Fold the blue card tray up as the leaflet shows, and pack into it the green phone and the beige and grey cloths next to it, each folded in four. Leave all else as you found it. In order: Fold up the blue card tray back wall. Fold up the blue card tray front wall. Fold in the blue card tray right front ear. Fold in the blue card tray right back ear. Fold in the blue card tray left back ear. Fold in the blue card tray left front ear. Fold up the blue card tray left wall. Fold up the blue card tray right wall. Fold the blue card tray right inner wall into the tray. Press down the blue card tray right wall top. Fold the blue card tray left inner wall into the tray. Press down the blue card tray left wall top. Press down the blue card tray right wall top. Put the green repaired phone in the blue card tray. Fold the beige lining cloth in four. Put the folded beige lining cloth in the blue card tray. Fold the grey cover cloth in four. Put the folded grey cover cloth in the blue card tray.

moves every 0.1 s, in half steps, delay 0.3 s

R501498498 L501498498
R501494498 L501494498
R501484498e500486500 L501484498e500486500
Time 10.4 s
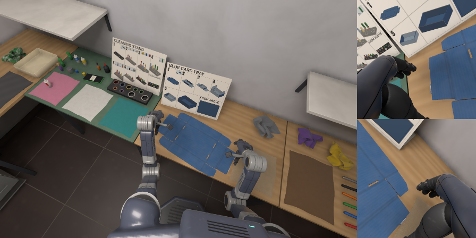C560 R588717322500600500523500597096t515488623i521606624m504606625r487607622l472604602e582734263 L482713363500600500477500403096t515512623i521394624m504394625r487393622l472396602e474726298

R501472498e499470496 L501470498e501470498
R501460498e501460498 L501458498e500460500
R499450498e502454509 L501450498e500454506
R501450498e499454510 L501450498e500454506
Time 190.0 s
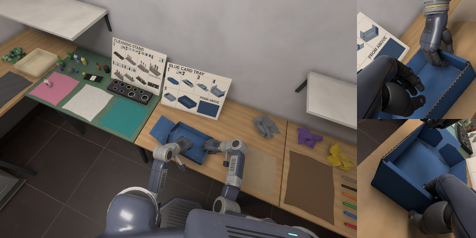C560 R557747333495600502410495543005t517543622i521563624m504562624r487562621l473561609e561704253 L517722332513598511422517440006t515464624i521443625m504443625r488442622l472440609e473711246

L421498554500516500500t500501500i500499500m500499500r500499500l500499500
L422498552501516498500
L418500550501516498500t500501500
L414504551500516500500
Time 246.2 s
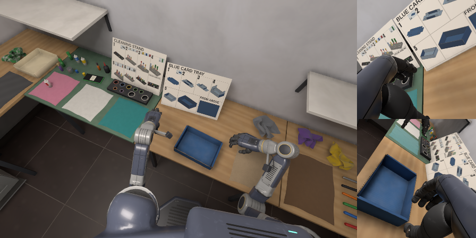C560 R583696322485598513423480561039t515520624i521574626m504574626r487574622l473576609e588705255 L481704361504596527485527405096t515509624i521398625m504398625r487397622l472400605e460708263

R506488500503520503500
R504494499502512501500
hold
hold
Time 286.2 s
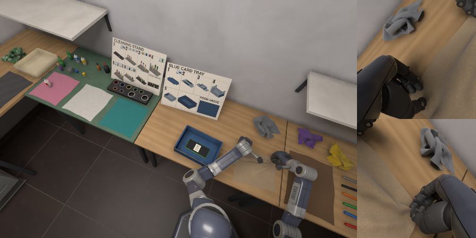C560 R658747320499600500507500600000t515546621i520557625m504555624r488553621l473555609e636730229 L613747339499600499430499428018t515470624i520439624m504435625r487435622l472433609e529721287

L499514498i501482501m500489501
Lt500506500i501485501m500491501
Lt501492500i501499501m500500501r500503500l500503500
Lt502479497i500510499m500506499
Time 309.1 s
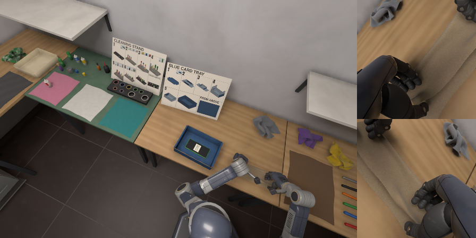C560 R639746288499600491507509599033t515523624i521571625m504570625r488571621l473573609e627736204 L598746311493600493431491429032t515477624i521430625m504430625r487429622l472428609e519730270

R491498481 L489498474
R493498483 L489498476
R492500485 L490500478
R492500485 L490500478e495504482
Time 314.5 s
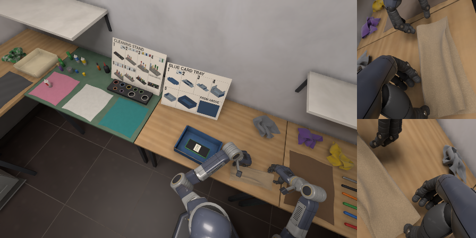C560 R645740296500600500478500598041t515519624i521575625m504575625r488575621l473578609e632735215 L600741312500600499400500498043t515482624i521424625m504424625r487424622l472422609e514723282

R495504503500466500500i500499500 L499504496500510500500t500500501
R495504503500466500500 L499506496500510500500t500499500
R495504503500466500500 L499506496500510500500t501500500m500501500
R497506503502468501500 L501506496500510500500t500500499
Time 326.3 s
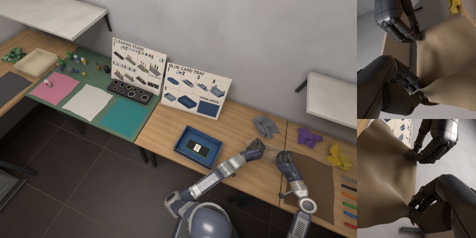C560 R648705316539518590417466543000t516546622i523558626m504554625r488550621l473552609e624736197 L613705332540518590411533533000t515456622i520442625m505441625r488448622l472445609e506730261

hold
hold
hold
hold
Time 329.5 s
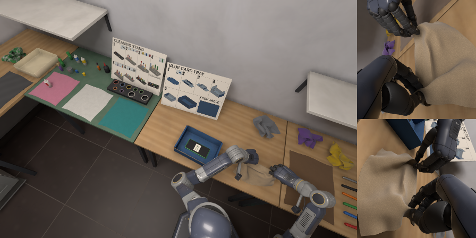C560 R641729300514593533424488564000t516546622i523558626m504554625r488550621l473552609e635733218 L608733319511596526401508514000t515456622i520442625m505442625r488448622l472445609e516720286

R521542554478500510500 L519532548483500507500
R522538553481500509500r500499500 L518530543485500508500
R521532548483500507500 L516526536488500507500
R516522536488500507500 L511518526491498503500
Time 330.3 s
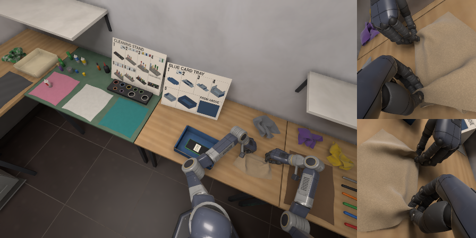C560 R650745320500600503425498566000t516546622i523558626m504554625r488550622l473552609e645723239 L615746335501600503401500512000t515456622i520442625m505442625r488448622l472445609e528710298

hold
hold
hold
hold
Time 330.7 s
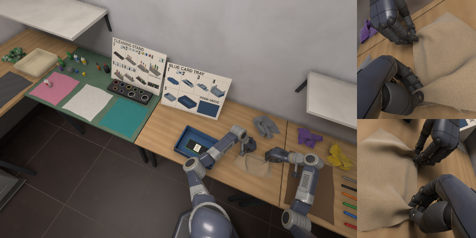C560 R651746321500600502425499566000t516546622i523558626m504554625r488549621l473552609e646722240 L616747336500600501401500512000t515456622i520442625m505442625r488448622l472445609e529710298

L500500500
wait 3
R499508498499500502500 L498504499498500499500
R499514498499500504500 L498508499496500499500m500507497
R501512496t501509496i497489496m500497498r500503500l500502500 L496508501t501490496i500510497m500505498r500498500l500499500
R506512495t500497500i498496498m500502499r500507500l499506500 L493506502t500503500i501502499m500500499r500493500l500494500
R506512493t499486502i498505499m500508500r500512500l500513500 L491506502t500512502i501496500m500496500r500493499l500493500
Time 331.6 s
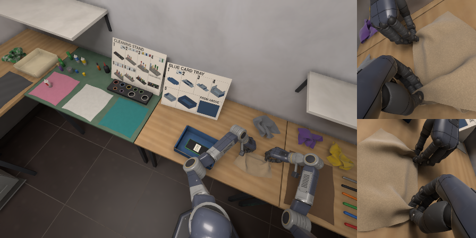C560 R651746321498600502425498566000t516546622i523558626m504554625r488549621l473552609e646722240 L616747336501600500401501512000t515456622i520442625m505442625r488448622l472445609e529710298

R507508492t499488502i499502499m500506501r500508500l500507500 L489506501t500513502r500492500l500493500
R507506492500500500500t499481503i499510500m500514502r500511500l500509500 L489504501t500519502i500490500m499490500r500491500l500490500
R506506493i500506500m500509501r500506500l500506500 L489504501t500514501i500494500m499496500r500494500l501494500
R506506493t499479501i500513500m500516500r500510500l500512500 L489504501500500500500t500519501i500488500m500491500r500490500l500490500
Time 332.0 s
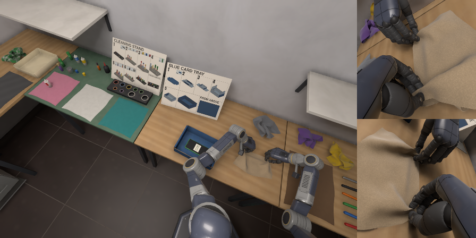C560 R652747321498600502425497566008t516537623i521561625m504559624r488560621l473562609e646722240 L615747337502600499401502512010t515464623i521439625m504439625r488441621l472439609e528710298

R507506492t499484501i500507500m500508500r500504500l500505500 L489506501t499514501i500495500m500497500r500494500l500495500
R507508492t499477499i500514499m500509500r500510500l500511500 L489506501t500519500i500492500m500491500r500490500l500490500
R507506492t500481499i500508500m500503500l500507500 L490504499t500516500i500496500r500493500e491498502
R505494491500502500500t500483499i500505500 L492492498499498502500
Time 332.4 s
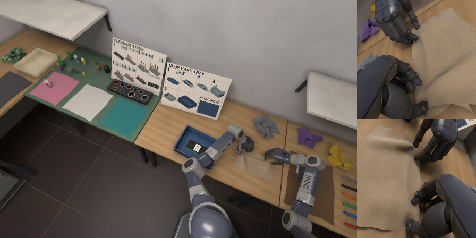C560 R653747320498600502425497566036t515523624i521573625m504574625r488569621l473572609e647722239 L613747338502600500401502512035t515479624i521427625m504430625r488430622l472428609e527710298

R501478490498506499500t500491500r499500500l500499500 L491476495499494502500
R498466485498514499500t501514500i500493500m500497499r500497500l500497500 L491464489501488502500t500494500i500502500m500502500r500506500l500506500
R494462479499520498500t502528498i500489499m500494499 L489462482501480502500t500481499i499506499m500504499l500506500
R491466474501526498500t500505501i500498500m500499500r500502500l500502500 L489466476500474500500t500492500i499500500m500499500r500499500l500498500
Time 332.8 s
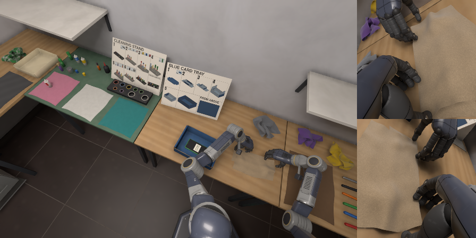C560 R654746318498600501426498567058t515506623i521580625m504577625r488576621l473578609e647722239 L612746338501600499401501511054t515493624i521424625m504424625r487423621l472422609e526710298

R492472472500530500500t500498501i500500501m500500501r500502500l500502500 L486472477500470500500t500496500i500499500m500499500
R491478474500532500500t499493502i500504501m500503501r500503500l500503500 L485480474500468500500i500496501m500497501
R491480474500532500500l500501500 L485482474500468500500i500499500m500499500l500499500
R492482470500532500500t500501500 L485484473499468502500
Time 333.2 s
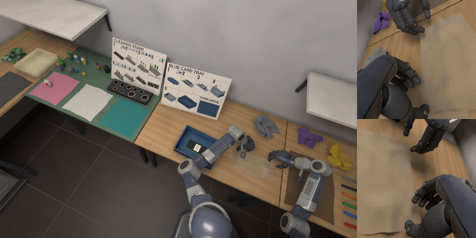C560 R653739314499600501438499579038t515521624i521573625m504574625r487575621l473577609e645725236 L609738334500600500400500494041t515481624i520426625m504425625r487427622l472424610e522711297

R493486469498532499500 L485486473499468502500e488512484
R493488469498532499500 L484488470500468500500
R491490468500530500500m500499500r500499500 L485490468500470500500t500499500r500501500l500501500
R490494470500528500500 L486494471500472500500t500495500i500502500m500501500
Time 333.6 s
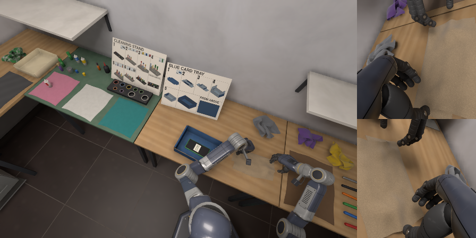C560 R651735308500600501460499592044t515518625i521576626m504576625r487577621l473578609e641729230 L606735328500600500405499469044t515482624i521424625m504424625r487423622l472421610e519716292

R491498474500526500500 L489496476500474500500t500500501i500499500m500499500
R491500481500518500500 L491498481499480502500i501500500m500501500
R493500488500512500500 L494498486499488502500
R496500493 L498498491500494500500
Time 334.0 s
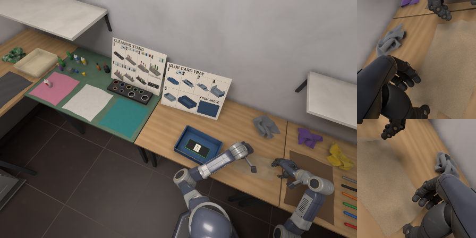C560 R649733301500600501482499598043t515518624i521576626m504575625r488576621l473578609e636732224 L603733322500600500414500448041t515480624i521425625m504424625r487424622l472422610e517720286

L499500496
hold
hold
R499500498500496500500 L499500496502506501500
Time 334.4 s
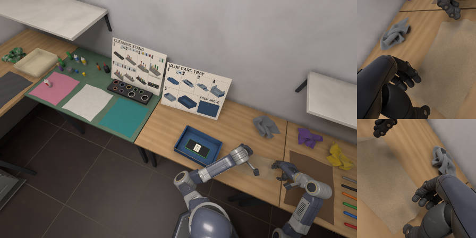C560 R648733299500600501490499599043t515518624i521576626m504575625r488576621l473578609e634733220 L602733320500600500419500441043t515482625i522425625m504425625r487424622l472422610e518722284

R497500495500490500500t500501500i500499500l500499500 L500500494502510501500t500499499
R495502494500482500500 L499502489500516500500
R493504496500476500500 L500504487500524500500t500498499
R491506495500472500500 L500506487500528500500t500499500
R492506493500468500500 L502506486498530499500
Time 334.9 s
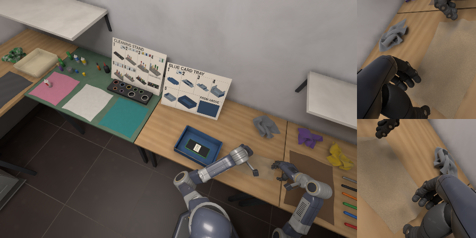C560 R648733299500600501486499599043t515518624i521576626m504575625r488576621l473578609e634733220 L602733319500600500417500444043t515482625i522425625m504425625r487424622l472422610e517722284

R492508493500468500500 L502508486498532499500t500501500
R492510493500468500500t500501500i500499500r500499500 L500510487500532500500t499500500r500501500l500501500e489492507
R493510494500468500500m500499500 L500510485500530500500t500496500i499502500m500501500
R493510494500468500500 L502512486500530500500t500501500i499499500m500499500
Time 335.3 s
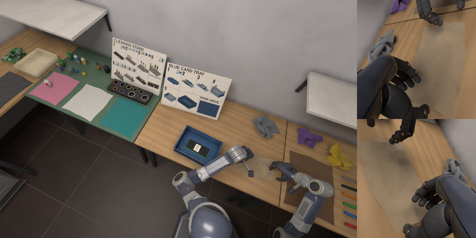C560 R646735298500600501462499593042t515519624i521575626m504575625r488576621l473578609e636732221 L602735316500600500406499465041t515481624i522425625m504425625r487424622l472422610e515721284

R493512496500468500500 L502512488500532500500t500496500i500502500m500501500
R493512496500468500500 L502512488500532500500t500502500i500500501
R493512496500466500500 L502512488500532500500i500501500
R493512496500466500500 L502514488498532499500
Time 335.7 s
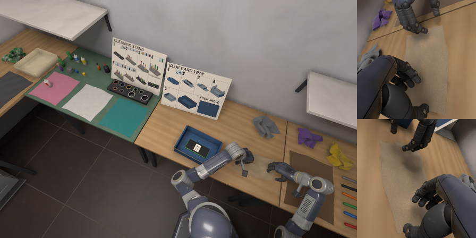C560 R645738297500600500441500581040t515519624i521574626m504574625r488575621l473578609e638732223 L603737314499600500401499489040t515480624i521425625m504425625r488425622l472423609e514720285

R495514496499468502500 L501514490498530499500
R495516496499470502500 L500516492500530500500
R495514496502472501500 L500516492500528500500
R495514496500474500500 L501516490500526500500
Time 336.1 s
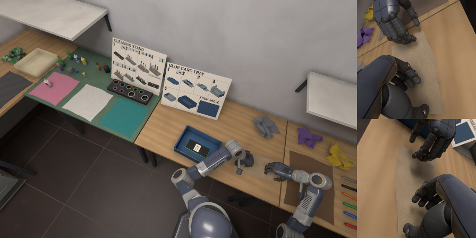C560 R643741296500600500422500563040t515519624i521574626m504574625r488575621l473578609e640730225 L603741311499600499401499514040t515481624i521426625m504426625r488425622l472423609e515719287

R494510498500480500500 L500512492500520500500
R496508499500486500500 L499508496500512500500
R497510497 L498508499
R499514498 L498512499500502500500
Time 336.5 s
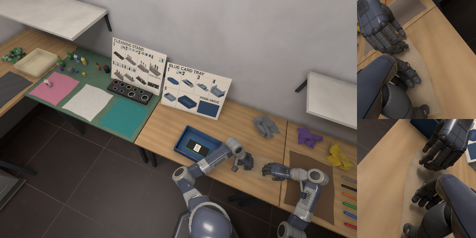C560 R642744296499600500411499545040t515519624i521574626m504574625r488575621l473578609e642729227 L603744310499600500406499534040t515481624i521426625m504426625r488425622l472423610e516717289

R498518499 L501516498
R498516499 L501516498
hold
R498510499500500500500t500503500i500498500m500497500r500497500l500496500 L498508499t500497501i500502501m500502501r500503500l500503500
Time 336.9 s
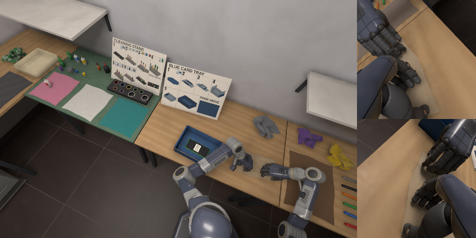C560 R642746296499600500409499541040t515519624i521574626m504574625r488575621l473578609e641729227 L603746310499600499407499538040t515481624i521426625m504426625r488425622l472423610e516718289

Rt500506500i500497500m500498500r500494500l500493500 L501508498t501495499i500501500m500501500r500505500l500506500e497498503
R498512499t501512498i500494499m500497499r500494500 L502508499t501488498i500505499m500502499r500505500
R496512501t501517497i500491498m500496499r500495500l500495500 L504510499t501482496i500508498m500504499r500505500l501505500
R494512500t501516496i500492498r500497500l500497500 L502508499i500507499
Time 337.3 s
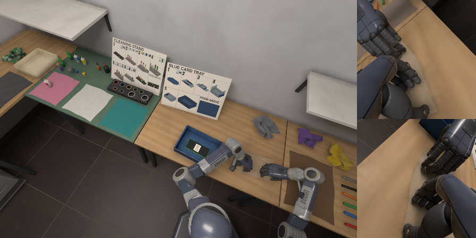C560 R641747296500600500409499541040t515519624i521573625m504573625r488573621l473576609e641730227 L603747310500600500407500538039t515481625i521427625m504427625r488427622l472425610e516718289

R494510498t501510498i500493499m500497500r500497500l500497500 L501506498i500506500m500503500
R496508499t500505499i500494500m500497500r500497500l500497500 L501506498t500496500i500506500m500503500r500503500l500503500
R496506499t500503500i500494500r500497500l500497500 L502508499i500506500m500503500r500503500
Rt500503500i500494500m500498500r500497500l500497500 L502508499t500497500i500506499m500503500r500503500l500503500
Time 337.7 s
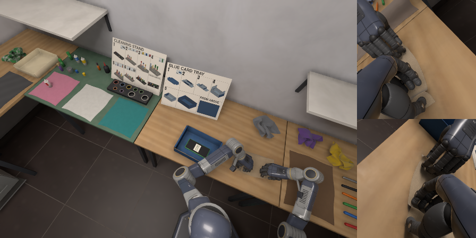C560 R640748297499600501409499541018t516535621i521567624m504568624r488567621l473569609e641730226 L604748309500600499407500538018t516464621i521432624m504431624r488432622l473430610e517718289

R498508499t500504499i500494499m500497500r500497500l500496500 Lt500497499i500506499m500503500r500503500l500503500
R498508499i500494499m500497500r500497500 L500508500t500496499i500506499m500503500r500503500l500504500
R498508499t500503499i500494499m500497500r500497500l500497500 L501506498m500503500r500503500
R498508499t500502500m500497500r500497500l500498500 L501506498i500505500r500503500
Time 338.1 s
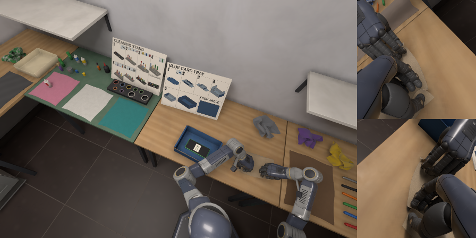C560 R640748297498600501409498541011t516538621i521563624m504566624r488564621l473566609e641730227 L605748309500600499407501538012t516461621i521436624m504434624r488435622l473433610e517718289

R499508498t500502500i500495499l500498500 L501506498t500498500i500505500m500502500l500502500
R499508498t500502500m500498500r500498500l500498500 L501506498m500502500r500502500
Rt500502500i500496499m500498500r500498500l500498500 Lt500497500i500505499m500503500r500502500l500503500
Rt500502500i500496500r500498500l500498500 Lr500502500
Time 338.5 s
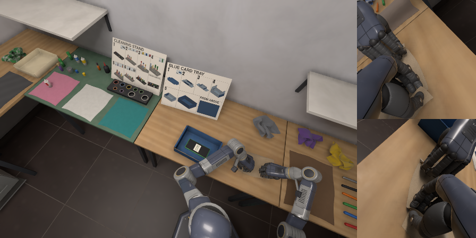C560 R639748297498600501409498541003t517542620i521559624m504561624r488560621l473562609e641730227 L606748309500600499407500538004t516458620i521439624m504438624r488439622l472437610e518718289

Rt500503499 Lt501496499i500505499m500502500r500502500l500502500
Ri500495499m500499500r500498500l500498500 Lt501495499i500506499m500502500r500503500l500502500
Rt500504499m500498500 L498508499
Rr500498500l500498500 Ll500502500
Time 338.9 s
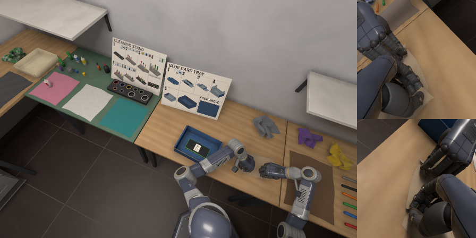C560 R638748298499600501409498541000t516543621i521557624m504559624r488557621l473559609e641730227 L606748308500600499407500538001t516457621i521441624m504441624r488442622l472440610e518717289

Rt500504499i499495499 Lt500494498i500507498m500502500r500502500l500502500
Rt500505499i499494499m500498500 Lt500493497i499508498m500503499
R501506496t501511495i499490497m500496498r500499500 L498508499t501487494i499511496m500505498
R502506499t501513494i500489496m500495498l500499500 L498506499t502486494i499512496r500501500l500501500
R502504499t502514494r500498500l500498500 Lt502486494
R503502497 L498504499
R501500496i499489496 L499502498m501504499r500501500l500501500
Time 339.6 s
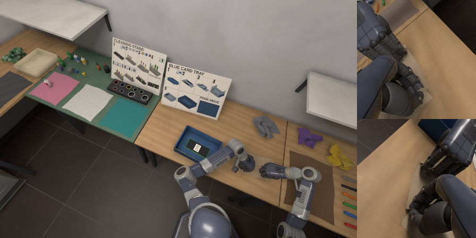C560 R638748298499600501409498541000t516544621i521557624m504556623r488555621l473557609e641730227 L607748309500600499407500538000t515456621i521442624m504444623r488446622l472443610e518717290

Ri499488496m501497499 Lt502486494i500512496
Rr500499500l499499500
Lm500504499r500501500l500501500
Rt501513494m500496499 Lt502486494
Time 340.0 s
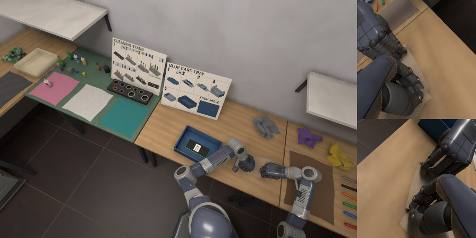C560 R639747297499600500409499541000t516545621i521557625m504555623r488553621l473555609e641730227 L606747309499600499407500538000t516455621i521443625m504444624r488447622l472444610e518717290

Rt501514494l500499500 Li498512496r500501500
Lm500505498l501501500
R501496502i499488496r500499500 L499498502t502485493r500501500
R502490507l500499500 L502492507i499513495l500501500
R504478514t501514494i498487495m500496499 L505480512r500501500
R506468521r500499500 L506468516
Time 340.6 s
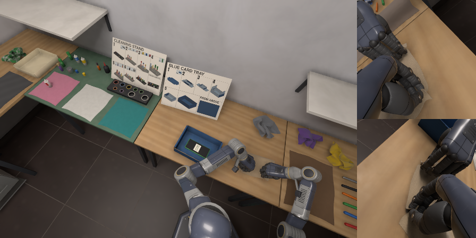C560 R639747298499600500409499541000t516545621i522556625m504554624r488552622l472554609e641730227 L606747309499600500407499538000t515455621i521443625m504446624r488448622l473446610e518717290

R509462526t501515494l500499500 L507462525
R512460531i499486495m501496498r500499500 L511460533
R514458531t502515493 L514460536
R515460532m501495498r500499500 L516460536
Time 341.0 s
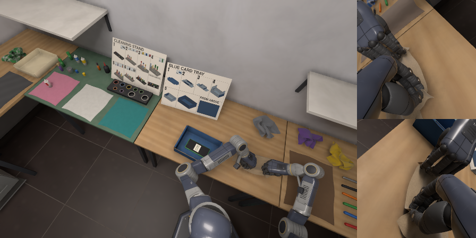C560 R640741302499600500409499541000t515545621i520556625m504554624r488551622l472553609e643726233 L608741313499600500407499538000t515455621i521443625m504446624r488449622l472447610e520713294

R516460536m500495498l500499500 L516460536
R516460538 L516460536
R517464541t502516493 L517464541
R519470541 L519472541e524462524
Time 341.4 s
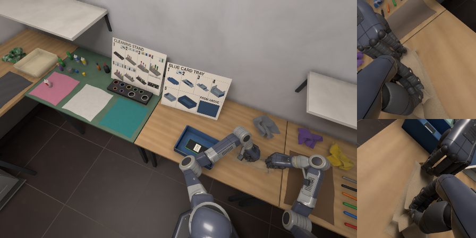C560 R644732310499600500409499541000t516545622i520556626m504554624r488550622l472552609e648720242 L611732322499600499407499538000t515455621i521443625m504446624r488449622l472447610e525706301

R519478541i500485494 L518480539e525464522
R516486538r500499500 L516486536
R512492529m501494497 L514490529
R511494520l500499500 L511494520
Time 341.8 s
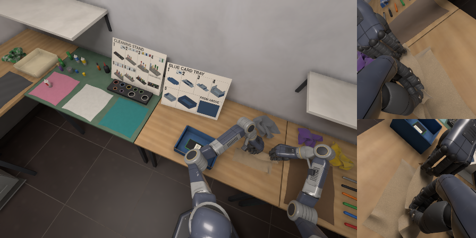C560 R648726320499600500409499541000t516546622i521556626m504554625r488550622l472551609e651711250 L616726331499600499407499538000t515455621i521443625m504446624r488449622l472447610e531698307

R505496510 L505498510
Rm500495498
hold
hold
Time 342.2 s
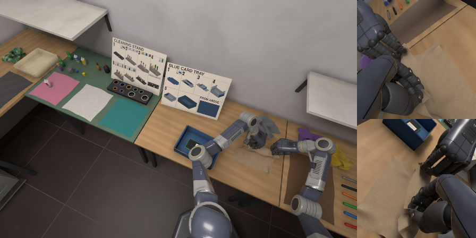C560 R650725325499600500409499541000t517546622i523556626m504553624r488549622l472551609e653707254 L618725336499600499407499538000t515455621i521443625m504446624r488449622l472447610e535694308

R501500498t501516492
hold
hold
R499498498
hold
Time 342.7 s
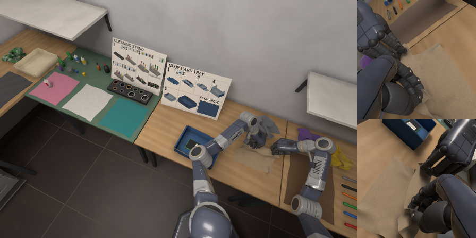C560 R650725325499600500409499541000t517546622i523556626m504552624r488549622l472551609e653707254 L618725336499600500407499538000t515455621i521443625m504446624r488449622l472447610e535694308

R495500490 L496500493
R491502483 L492502485
R485506474 L486506477
R480512469 L481512471
R477522466 L481524471
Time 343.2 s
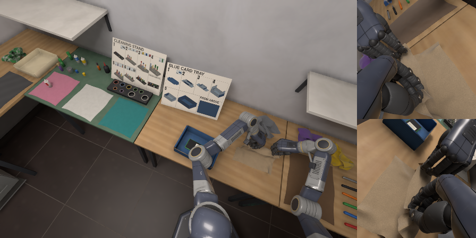C560 R650725324499600500409499541000t517546622i523556626m504552624r488549622l472551609e653707253 L618725335499600500407499538000t515455621i521443625m504446624r488449622l472447610e534695308

R477530464 L481532471
R479536466 L483534474
R481538467 L484536476
R482540470 L484538478e479524481
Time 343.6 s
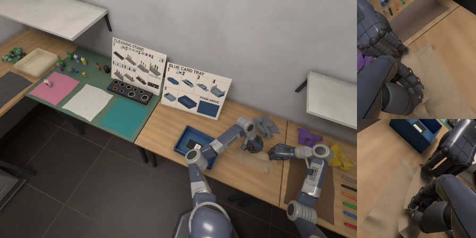C560 R645730316499600500409499541000t517546622i523556626m504552624r488549622l472551609e649716247 L614730329499600500407499538000t515455621i521443625m504446624r488449622l472447610e529702304

R485540473 L486540477e480522482
R489540476 L489540480
R491538481 L492536485
R494530486 L497526491
